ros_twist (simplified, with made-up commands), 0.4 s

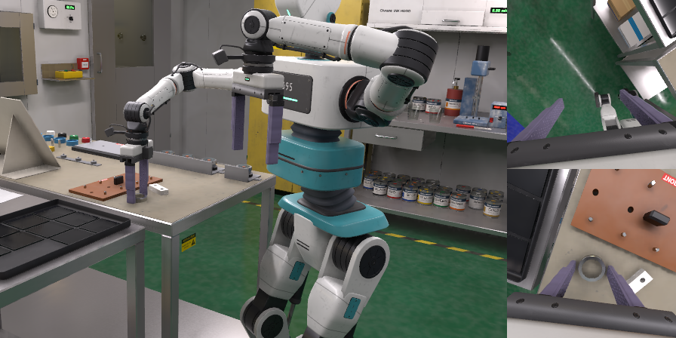R 445 -340 14, 0 0 -100, -72 -69 0, 72. L 382 219 271, 0 0 -100, 0 -100 0, 128. Base. Camera 952 1119 512, -52 -82 -25, -85 52 5

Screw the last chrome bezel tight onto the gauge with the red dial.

right_twist: {linear: {x: 0.000, y: 0.000, z: -0.001}, angular: {x: 0.00, y: 0.00, z: 0.00}}
right_gripper: {position: 0.050}
left_twist: {linear: {x: 0.000, y: 0.000, z: 0.000}, angular: {x: 0.00, y: 0.00, z: 0.00}}
left_gripper: {position: 0.128}
cmd_vel: {linear: {x: 0.000, y: 0.000}, angular: {z: 0.000}}
